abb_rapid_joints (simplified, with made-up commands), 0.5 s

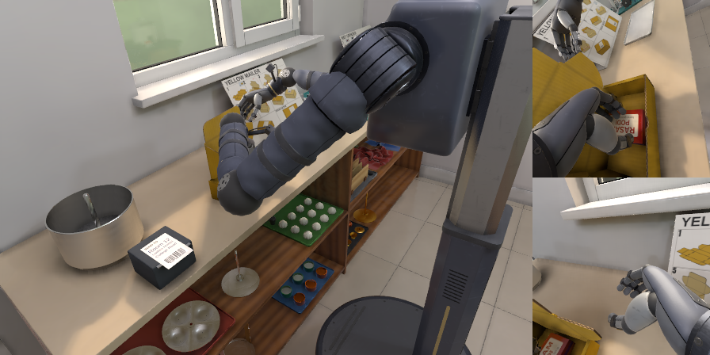R joints 44 21 -27 59 74 -51 9, 705 -134 953, -2 72 -69, 100 6 3, 44, tips 15 17 124, 21 76 125, 4 76 125, -12 76 122, -27 78 110. L joints 39 25 -54 90 52 -60 -11, 537 40 869, -1 1 -100, -55 83 1, 36, tips 15 -21 124, 21 -73 126, 5 -72 125, -12 -73 122, -28 -75 109. Torso joints 777. Base. Camera -154 756 1433, 56 -64 -52, -78 -62 -8
T_ROB_R: MoveAbsJ [44.0,21.2,-27.2,59.0,73.5,-50.6,9.0], v10, fine, tool0;
T_ROB_R: g_MoveTo 43.6;
T_ROB_R: Set_thumb [15.1,17.3,124.2];
T_ROB_R: Set_index [21.0,75.7,125.2];
T_ROB_R: Set_middle [3.9,76.1,124.9];
T_ROB_R: Set_ring [-12.1,76.5,121.6];
T_ROB_R: Set_little [-27.1,78.2,109.6];
T_ROB_L: MoveAbsJ [38.9,25.4,-53.7,89.9,51.5,-59.9,-10.8], v10, fine, tool0;
T_ROB_L: g_MoveTo 36.3;
T_ROB_L: Set_thumb [15.2,-21.2,124.5];
T_ROB_L: Set_index [21.4,-72.6,125.6];
T_ROB_L: Set_middle [4.6,-72.4,125.2];
T_ROB_L: Set_ring [-12.5,-72.8,121.8];
T_ROB_L: Set_little [-27.9,-74.9,109.4];
Set_torso [776.5];
Set_base [0.0,0.0,0.0];

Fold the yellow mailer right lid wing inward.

T_ROB_R: MoveAbsJ [44.1,21.1,-27.2,58.7,73.5,-50.6,8.8], v10, fine, tool0;
T_ROB_R: g_MoveTo 43.3;
T_ROB_R: Set_thumb [15.3,17.3,124.2];
T_ROB_R: Set_index [21.0,75.1,125.1];
T_ROB_R: Set_middle [3.9,75.5,124.9];
T_ROB_R: Set_ring [-12.0,76.0,121.7];
T_ROB_R: Set_little [-27.6,77.8,109.6];
T_ROB_L: MoveAbsJ [39.3,24.0,-53.7,85.8,52.2,-57.9,-13.2], v40, fine, tool0;
T_ROB_L: Set_thumb [15.1,-20.9,124.2];
T_ROB_L: Set_index [21.4,-72.4,125.6];
T_ROB_L: Set_ring [-12.5,-73.4,121.7];
T_ROB_L: Set_little [-28.0,-74.2,109.2];
Set_base [0.1,0.0,0.0];
